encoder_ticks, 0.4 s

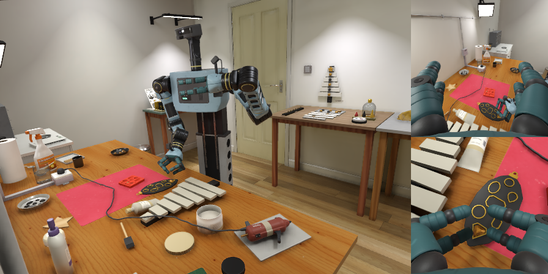R joints -11 -7 -40 104 -39 -59 126, 448 19 55, 74 7 -67, 10 -100 0, 19, tips 19 -18 109, 19 18 109, -19 18 109, -19 -17 109. L joints 49 40 -5 80 -57 89 -143, 529 228 481, 13 -99 -7, -99 -12 -3, 112, tips 19 66 131, 19 -66 131, -19 -66 131, -19 66 131. Torso joints 756. Base. Camera 1343 714 568, -84 -45 -29, -45 89 -7
1925,1964,1598,3234,1603,1377,3480,19,19,-18,109,19,18,109,-19,18,109,-19,-17,109,2606,2509,1990,2958,1400,3066,417,112,19,66,131,19,-66,131,-19,-66,131,-19,66,131,756,0,0,2048

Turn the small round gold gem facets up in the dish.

1806,1997,1615,3409,1543,1299,3504,19,19,-17,109,19,17,109,-19,17,109,-19,-17,109,2605,2509,1990,2958,1400,3066,417,112,19,66,131,19,-66,131,-19,-66,131,-19,66,131,756,0,0,2048
